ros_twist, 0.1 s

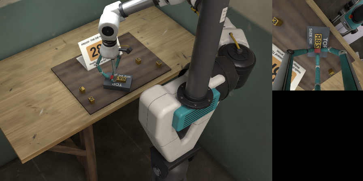R 551 -118 850, 0 0 -100, -31 95 0, 23, tips 0 -21 199, 17 10 199, -11 7 197. Base. Camera -389 467 2010, 52 -41 -75, -59 -81 3

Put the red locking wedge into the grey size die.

twist: {linear: {x: -0.004, y: -0.010, z: 0.039}, angular: {x: 0.00, y: 0.00, z: -0.09}}
gripper: {position: 0.025}
thumb: {thumb_x: 0.000, thumb_y: 0.000, thumb_z: 0.000}
index: {index_x: 0.010, index_y: 0.012, index_z: 0.002}
middle: {middle_x: 0.000, middle_y: 0.000, middle_z: 0.000}
cmd_vel: {linear: {x: 0.000, y: 0.000}, angular: {z: 0.00}}
